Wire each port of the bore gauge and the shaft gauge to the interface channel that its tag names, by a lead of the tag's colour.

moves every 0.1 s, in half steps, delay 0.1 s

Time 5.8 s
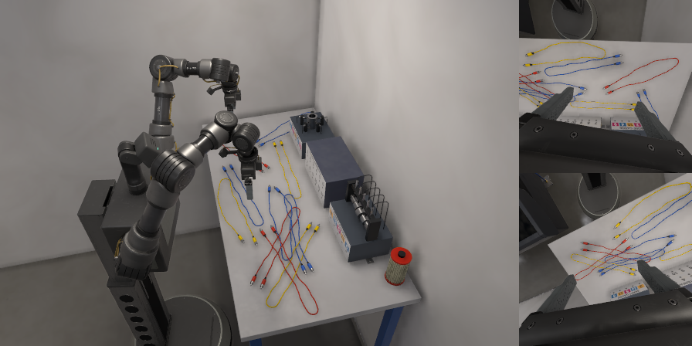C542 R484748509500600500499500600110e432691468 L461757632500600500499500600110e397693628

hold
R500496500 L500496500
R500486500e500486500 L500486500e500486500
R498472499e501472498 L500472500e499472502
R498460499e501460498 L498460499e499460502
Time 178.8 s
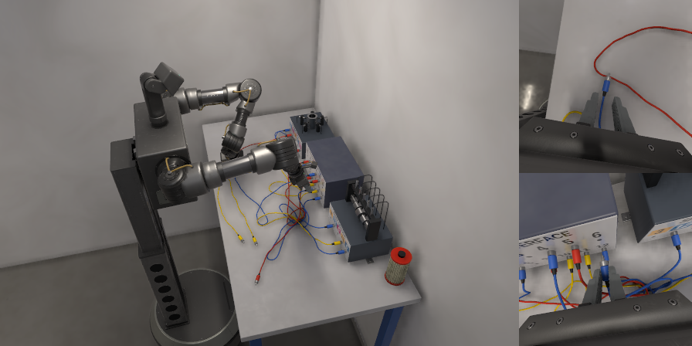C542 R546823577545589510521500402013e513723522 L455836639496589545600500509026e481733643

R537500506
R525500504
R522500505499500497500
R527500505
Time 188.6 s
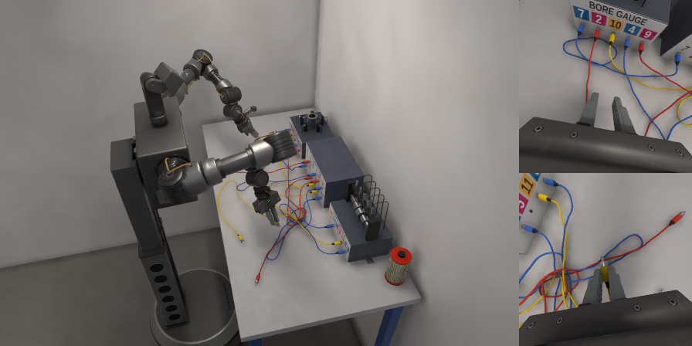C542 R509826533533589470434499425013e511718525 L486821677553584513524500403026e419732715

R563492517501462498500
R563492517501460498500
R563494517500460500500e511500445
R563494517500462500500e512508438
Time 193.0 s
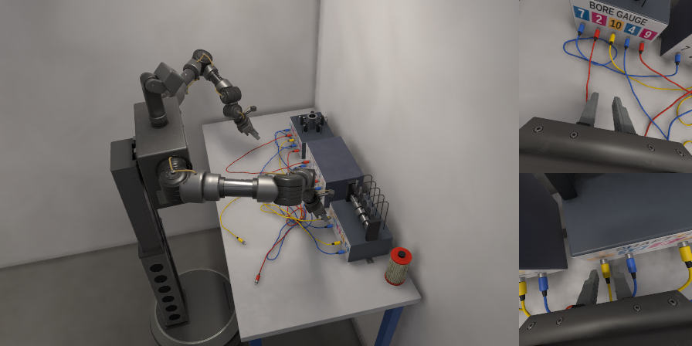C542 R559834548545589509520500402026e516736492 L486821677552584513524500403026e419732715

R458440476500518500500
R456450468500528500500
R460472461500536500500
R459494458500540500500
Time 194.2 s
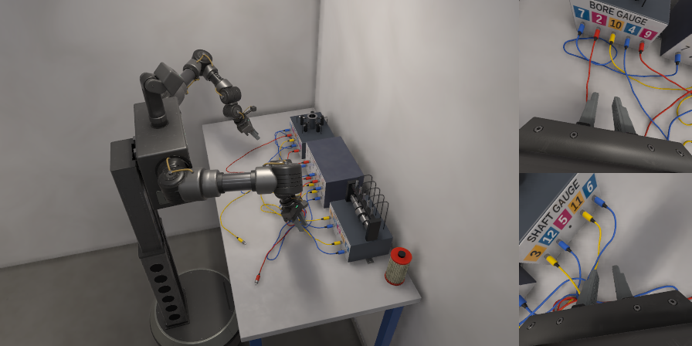C542 R532828524539589476447500415026e516726496 L486821677553584513524500403026e419732715

R457508457500540500500e500498513
R452510457500540500500e501500507
R452508457500540500500e500492513
R454510458499540502500e500498504
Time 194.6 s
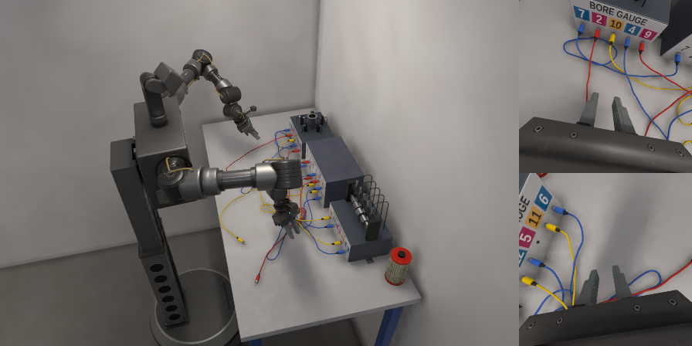C542 R523829515531589466425501434026e516725499 L486821677553584513524500403026e419732715

R453510460499540502500e500506496
R452508462500540500500
R453508460500542500500
R454508458502540501500
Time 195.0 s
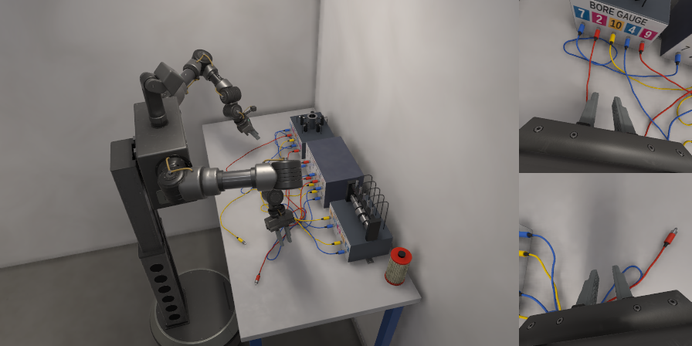C542 R513831506519589458409501459026e516727497 L486821677553584513524500403026e419732715

R453508460502540501500
R452508462499540502500
R452508462499540502500
R452508462500540500500
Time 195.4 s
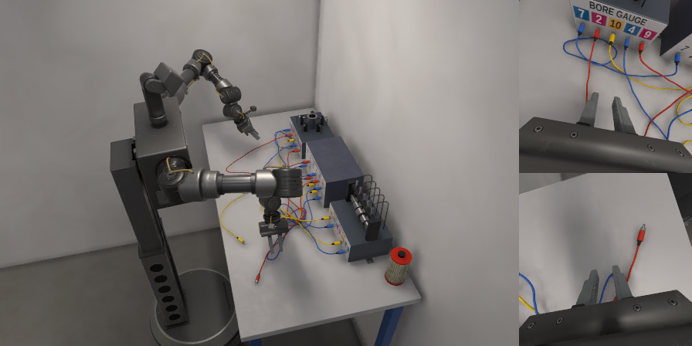C542 R504833499508589455401500483026e516729492 L486821677553584513524500403026e419732715

R454510463500540500500
R454510463500540500500e494506463
R454510463500538500500e494506456
R455508465500536500500e491510457
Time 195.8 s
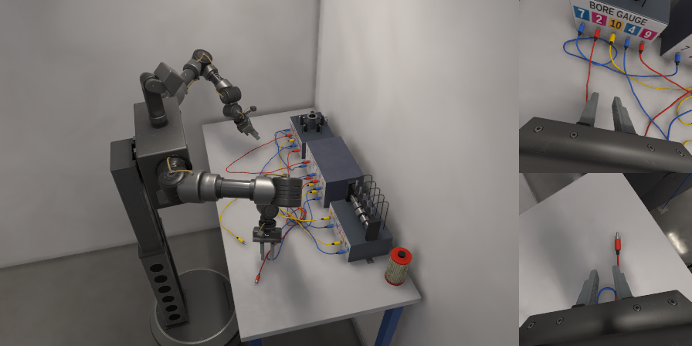C542 R494835490494589455401501515026e514732481 L486821677553584513524500403026e419732715

R465508473499530502500
R476506481499520502500
R487504491500510500500
hold
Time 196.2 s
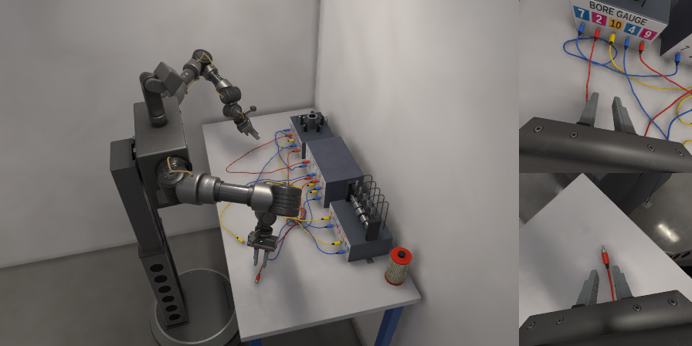C542 R488836486486589457405500531026e513733476 L486821677553584513524500403026e419732715

hold
hold
R498506490
R494516481500498500500
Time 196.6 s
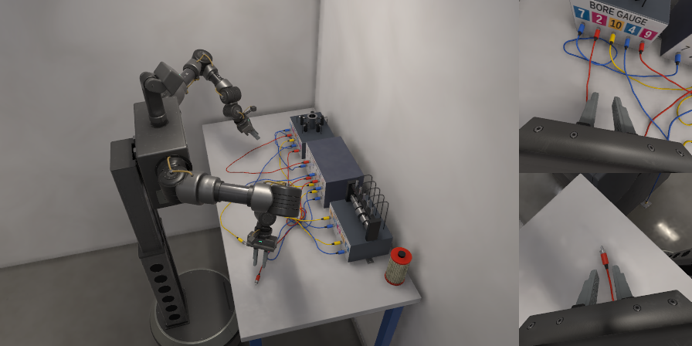C542 R488837485486589457405501531026e513734475 L486821677553584513524500403026e419732715

R491530470500494500500
R489538465500494500500
R492538473502496501500
R496532487
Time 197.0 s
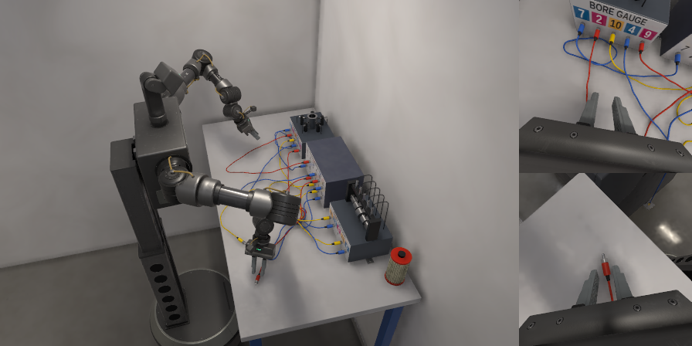C542 R486844479487589457404500528026e511740470 L486821677553584513524500403026e419732715

R498524495500498500500
R498514499
R500506500
R500502500
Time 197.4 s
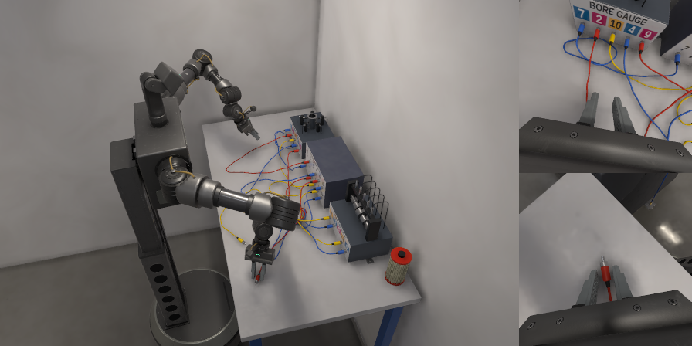C542 R486847479488589456404500527026e511743470 L486821677553584513524500403026e419732715

hold
R500500500500500500474
hold
hold
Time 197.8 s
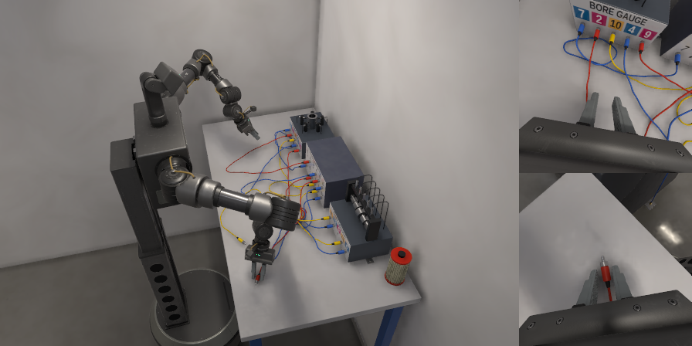C542 R486848478488589456404500527014e511743470 L486821677553584513524500403026e419732715

hold
R500498500
R500488500
R504474502500496500500
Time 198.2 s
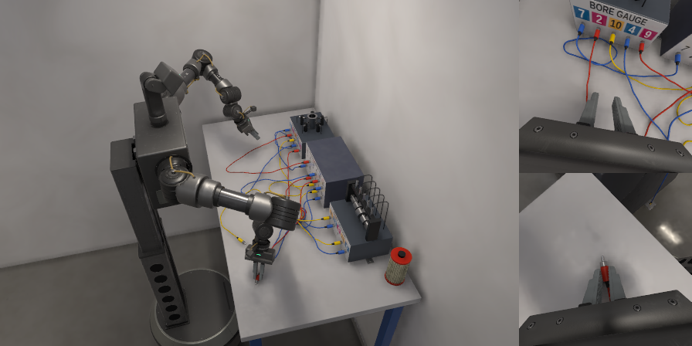C542 R486847479488589456404500527013e511742470 L486821677553584513524500403026e419732715

R514450507500488500500
R527430514500478500500e505438516
R538420522500470500500e507424526
R545420526498464499500e505428525
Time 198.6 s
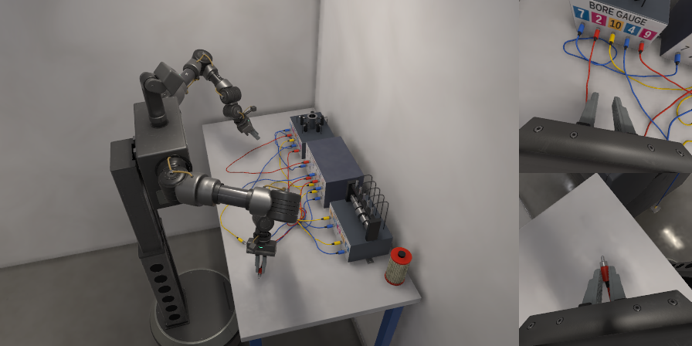C542 R491834481494589456401500513013e512730472 L486821677553584513524500403026e419732715

R550432529498460499500e503438524
R551450527499460502500e501442537
R551468524499460502500e501446541
R551476527500460500500e500460534
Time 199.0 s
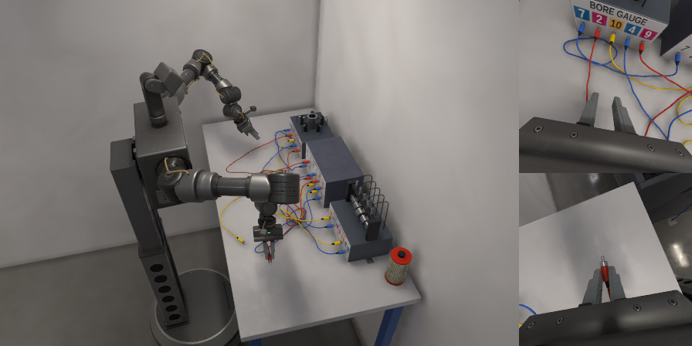C542 R501822487507589455401499484013e512718479 L486821677553584513524500403026e419732715

R550486529501460498500
R550494530501460498500
R550498529500460500500
R549500528500460500500
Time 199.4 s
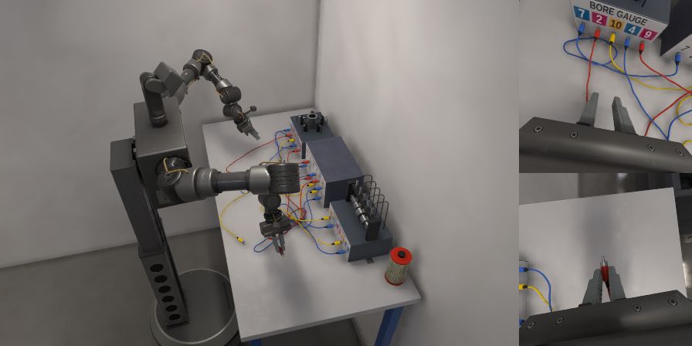C542 R510820492518589458409500459013e512715482 L486821677553584513524500403026e419732715

R550500529501460498500
R548500529501460498500
R550502530500460500500
R548504529500460500500
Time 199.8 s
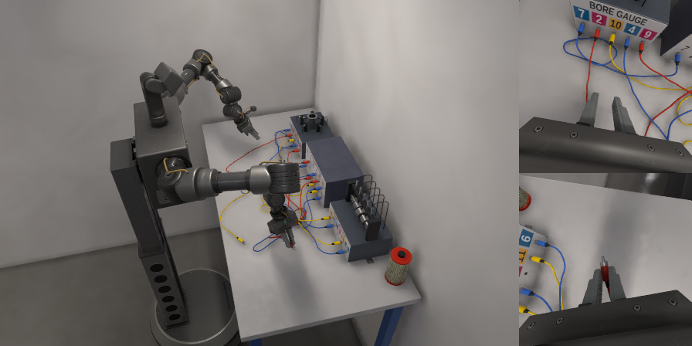C542 R522821499530589466427500432013e513716483 L486821677553584513524500403026e419732715

R548506529501460498500
R547510531501460498500
R547514531500460500500e499524472
R547520531500460500500e498542461
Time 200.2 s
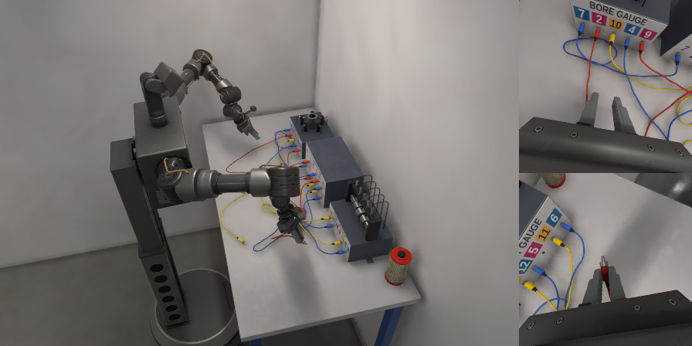C542 R532823506539589476449499414013e512719479 L486821677553584513524500403026e419732715

R547524531500460500500e496552455
R547526531501460498500e494554459
R547530531501460498500e492546464
R547532531501458498500e493542469
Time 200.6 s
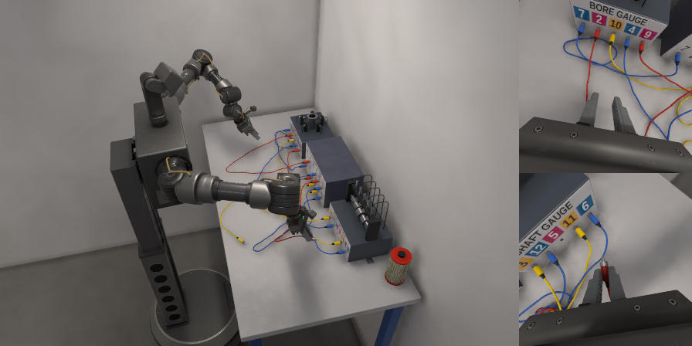C542 R542828512544589488475499403013e512729472 L486821677553584513524500403026e419732715

R547532531502458501500e495532475
R544532532502458501500e496526482
R544532532501460498500e499522493
R541532530501462498500
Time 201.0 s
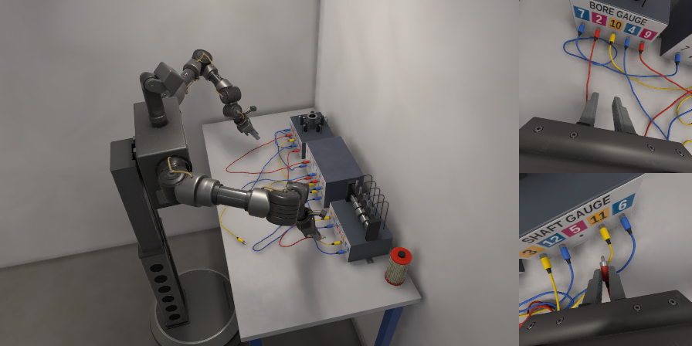C542 R552835519545589501504499400013e511735469 L486821677553584513524500403026e419732715

R532524526502470501500
R522516518502478501500e498518495
R511508510e497516496
hold
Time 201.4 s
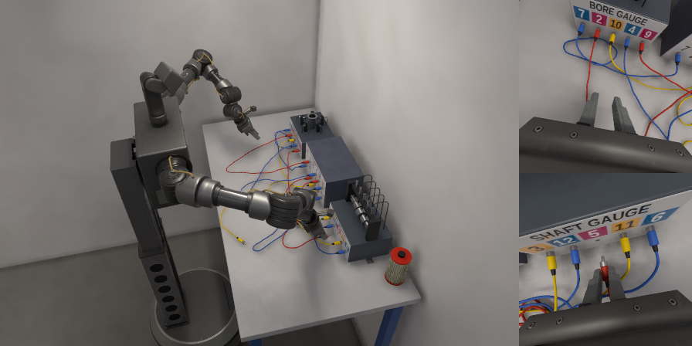C542 R557839523544589509521500402013e511739469 L486821677553584513524500403026e419732715

hold
hold
hold
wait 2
R497500501
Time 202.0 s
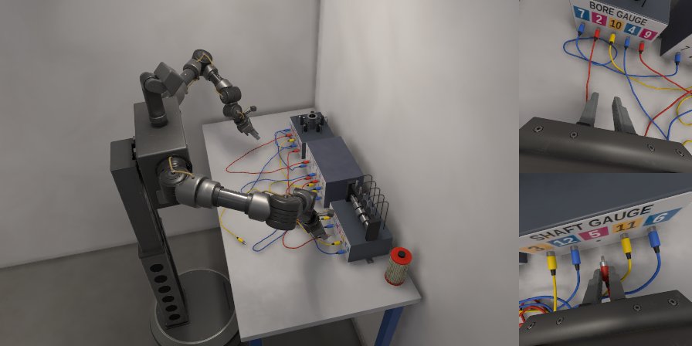C542 R557839523545589509520500402013e511739469 L486821677553584513524500403026e419732715

hold
hold
hold
R524500506
R545500510501498498500
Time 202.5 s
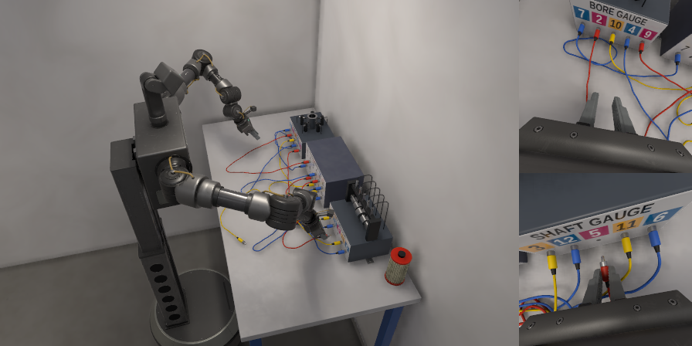C542 R557839523544589509521500402013e511739469 L486821677553584513524500403026e419732715

R543500509
R527500505499500497500
R521498504
R525498504502500496500
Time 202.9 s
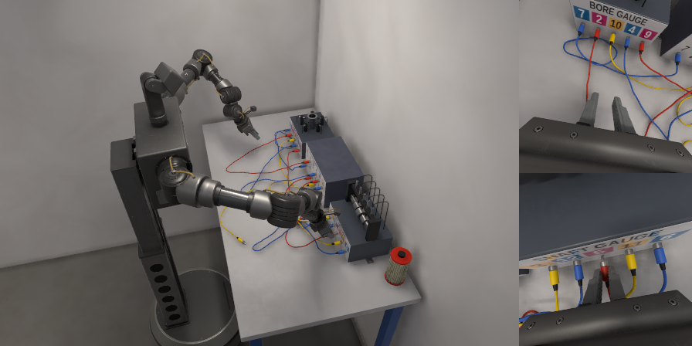C542 R564839525545589509521500402013e512740473 L486821677553584513524500403026e419732715

R539498507503500495500
R551500511
R547500509501502494500
R540502510
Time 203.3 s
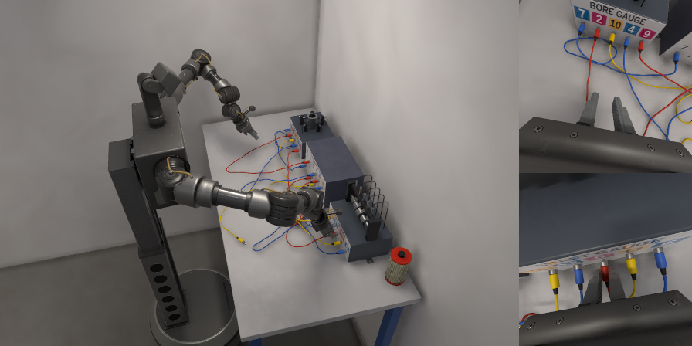C542 R566839525544589510522500402013e512741475 L485820676553584513524500403026e419732715

R516500504501502494500
R500500500502500496500
R496500500501500498500
R496500500
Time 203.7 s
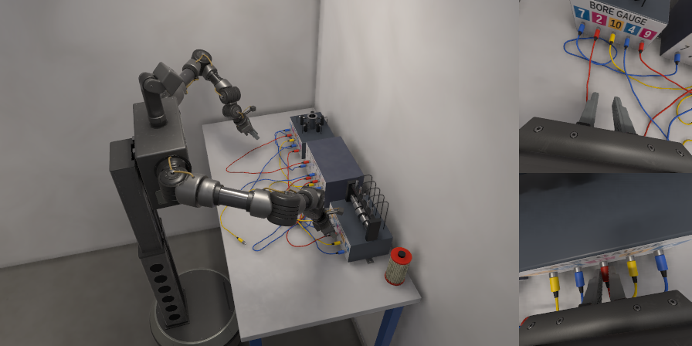C542 R567839525545589509521499402013e512740474 L486821677552584513524500403026e419732715

hold
hold
R497500501502500501513 L500502487
L501504469
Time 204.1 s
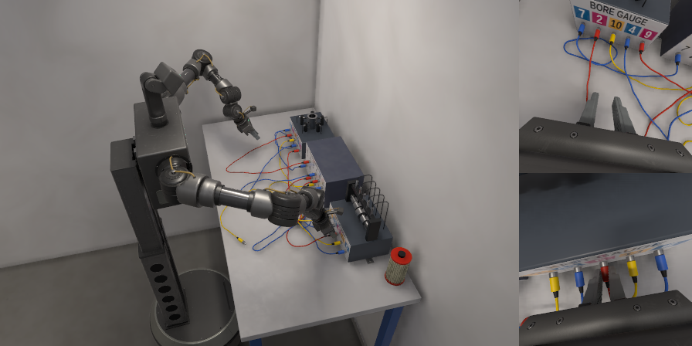C542 R567839525545589509521499402013e512741474 L486821677553584513525500403026e420732715

R494494499 L501508442499500502500e575488469
R492484498e498484495 L502510422500498504500e609486446
R488472496 L503512407
R488466494 L503514403500500504500e620512421
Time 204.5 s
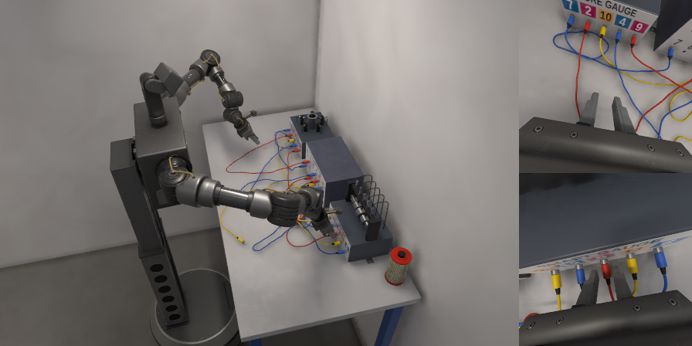C542 R565838525545589510521500402026e512739473 L486823666551585513525500403026e433731709

R491466495 L503516404
R499468502 L502512413498498504500
R509476505 L501508433
R515486506 L500506457
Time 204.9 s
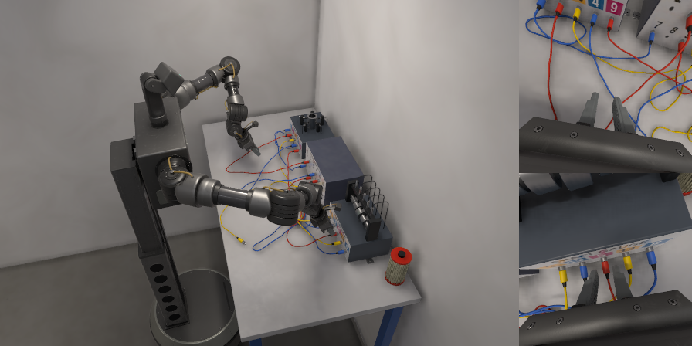C542 R564830524545589510521500402026e512734471 L487826645549586513525500403026e461732686

R512494504 L499504479499500502500
hold
hold
hold
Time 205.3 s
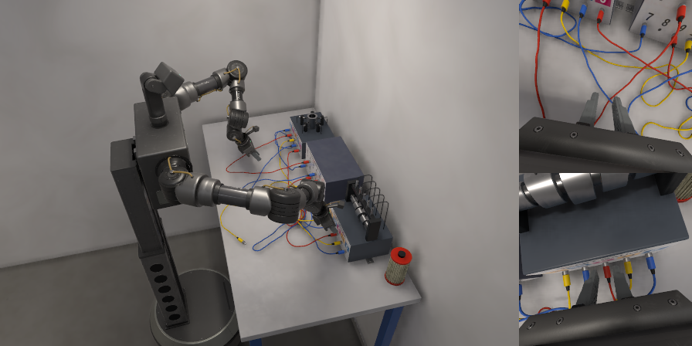C542 R566829525544589510521500402026e512733471 L487826641548587513525500403026e464732683

L500498500
B500500493
B500500481
R499500497 B500500466
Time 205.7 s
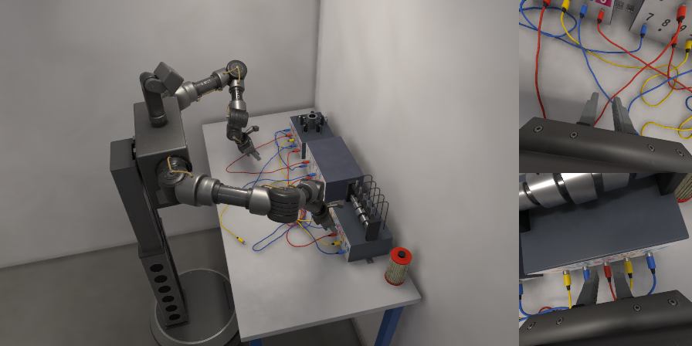C542 R566829523545589509520500402026e510733469 L488826640549587512524500403026e466732682

R499500493 B500500454
L501498494 B500500443
B500500434
R499500497 B500500427
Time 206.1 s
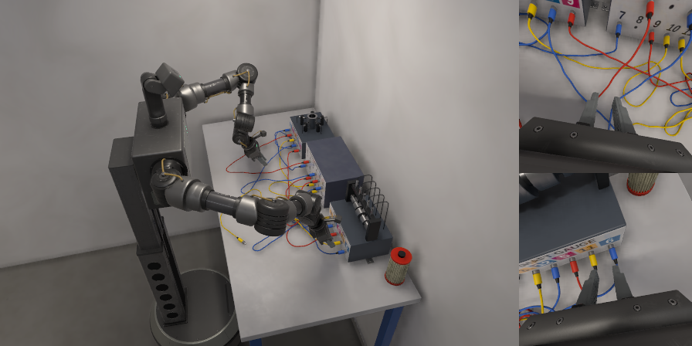C542 R559829498545589502506500400026e494733450 L499826624550587505510500401026e485732667

B500500424
L500500500 B500500422
B500500423
R498500499 B500500427
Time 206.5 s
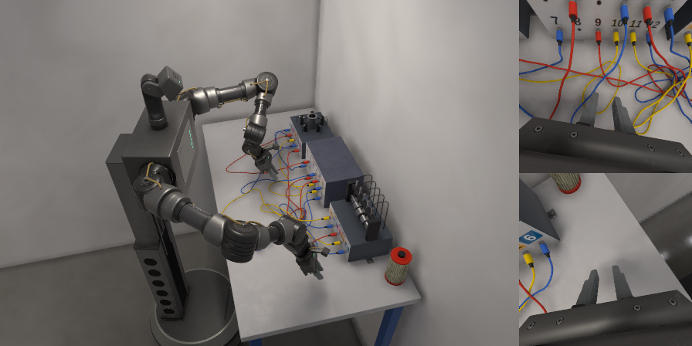C542 R541829461545589492483500401026e467733429 L511826598549587494488500401026e507732643

B500500434
B500500442
R501498503 L498500504 B500500454
R502498505 B500500467
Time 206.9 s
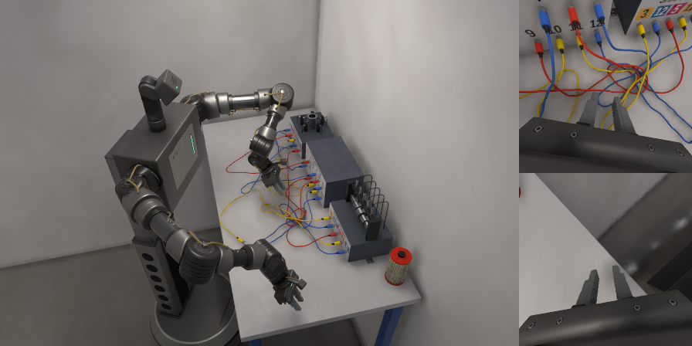C542 R520829434543589484465500406026e443733417 L516826574547587485470500405026e520732621

B500500479
L502500505
R504500505 L502500505
hold
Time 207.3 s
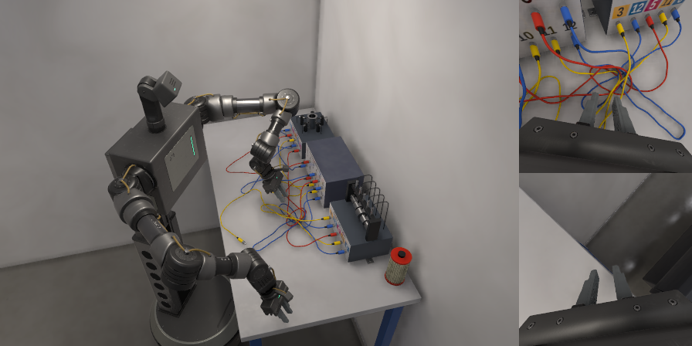C542 R514829427542589482460500408026e439734415 L517826568547587482465500406026e522732616

hold
hold
hold
L494486495
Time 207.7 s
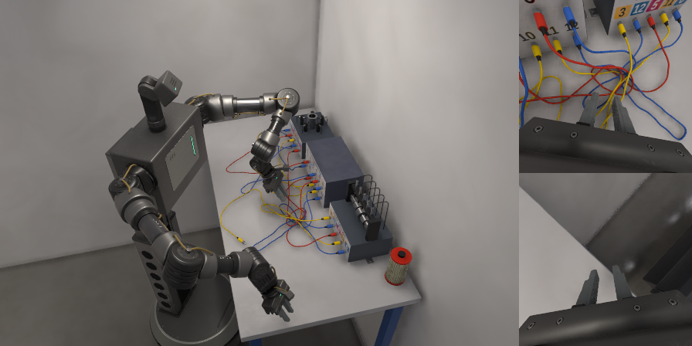C542 R514829428542589482461500408026e439734416 L517826568547587482465500406026e522732617

L487474491502504501500
L472468476501508503500
L454472463503512504500e492452419
L439492448503514504500e486460384
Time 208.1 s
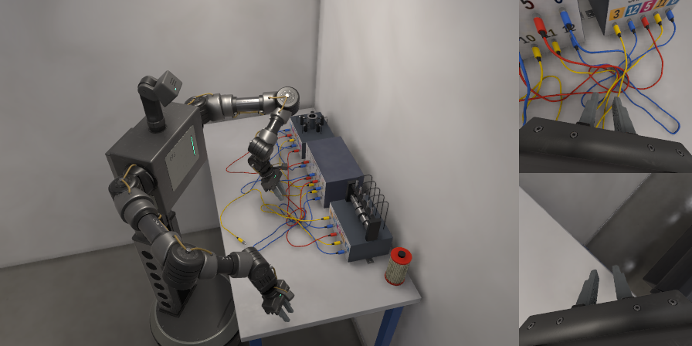C542 R515829428542589482461500408026e439734416 L513821565545587481461499408026e521725607

L429514441504516505500e481488377
L423528435503518506500
L423530435503520506500
L421532436503520506500
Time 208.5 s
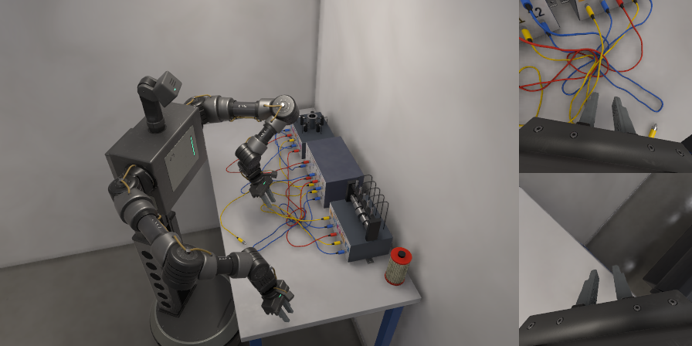C542 R514829428542589482460500408026e439734416 L498824552539589478450500413026e516726582

L421532439503518506500
L421532436503518506500
L421530436503520506500
L424530438503520506500
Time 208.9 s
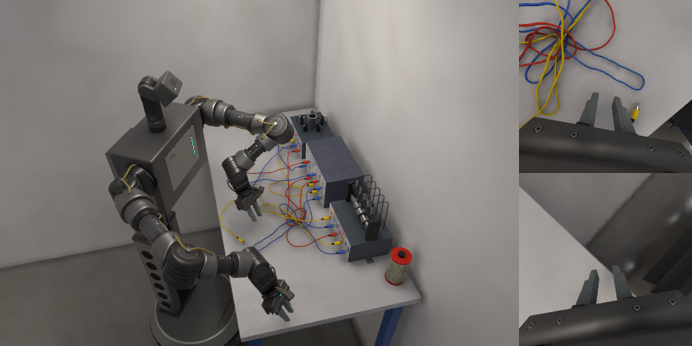C542 R514829428542589482461500408026e439734416 L484830541533591476440500420026e510732567

L430528443504518505500e461528437
L446520456503514504500e466518453
L463512472503508504500
L480508487501504503500
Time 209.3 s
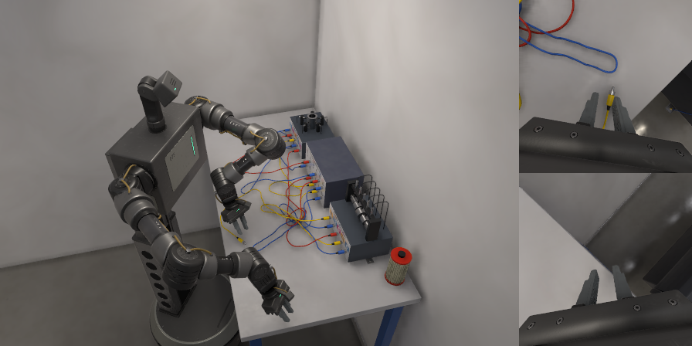C542 R514829428542589482461500408026e439733416 L470836529527593475431500428026e502738554

hold
L502500501
hold
L502502501
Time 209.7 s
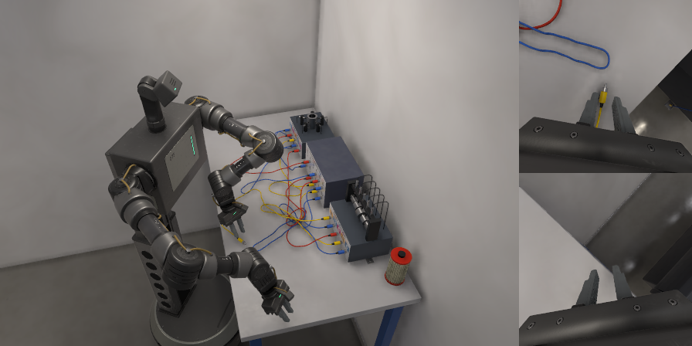C542 R514829428542589482461500408026e439734416 L467837527525593475429500429026e501739553

L500516500500498500500
L500530500500496500500
L500542500500496500500
L500548500
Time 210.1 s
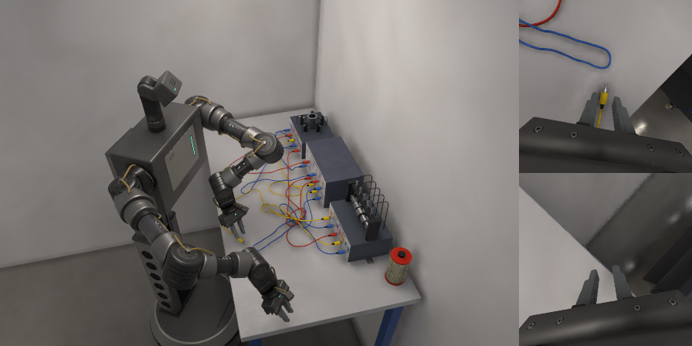C542 R514829428542589482461500408026e439734416 L467841527526593475431500428026e501745554

L499538502500498500500
L500522500
L500510500
hold
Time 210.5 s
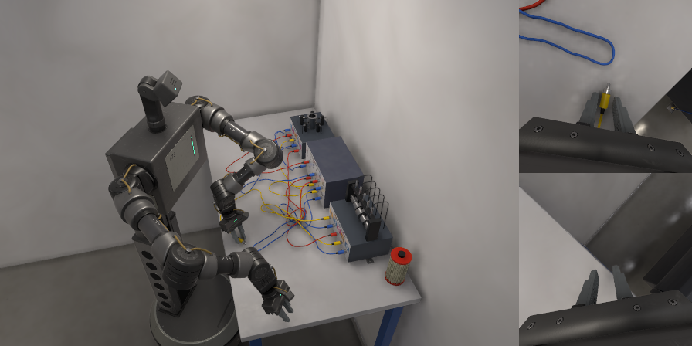C542 R514829428542589482461500408026e439734416 L467848527526593476431500427026e500750555

hold
L499498502500500500474
hold
L500500500
